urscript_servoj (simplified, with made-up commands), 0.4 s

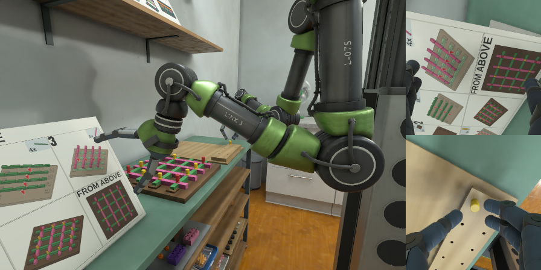R joints 46 10 98 39 -97 110, 446 -501 71, 0 0 -100, -84 -54 0, 27, tips 0 -22 146, 12 21 146, -12 22 146. L joints 12 -15 135 0 -104 0, 471 301 167, 81 17 -56, -55 -12 -83, 126, tips 0 75 145, 12 -74 147, -12 -74 147. Torso joints 663. Base. Camera 101 659 336, 40 -89 -21, -91 -41 0
right: servoj([0.8051, 0.1798, 1.7158, 0.6877, -1.6989, 1.9240])
right: rq_move(201)
right: set_thumb([0.000, -0.022, 0.146])
right: set_index([0.012, 0.021, 0.146])
right: set_middle([-0.012, 0.022, 0.146])
left: servoj([0.2044, -0.2664, 2.3610, 0.0007, -1.8194, 0.0029])
left: rq_move(0)
left: set_thumb([0.000, 0.075, 0.145])
left: set_index([0.012, -0.074, 0.147])
left: set_middle([-0.012, -0.074, 0.147])
set_torso([0.663])
set_base([0.000, 0.000, 0.0000])

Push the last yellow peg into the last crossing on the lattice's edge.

right: servoj([0.8062, 0.1730, 1.6826, 0.6823, -1.6678, 1.8968])
right: rq_move(223)
right: set_thumb([0.000, -0.016, 0.146])
right: set_index([0.012, 0.016, 0.146])
right: set_middle([-0.012, 0.017, 0.147])
set_base([0.000, 0.000, -0.0003])
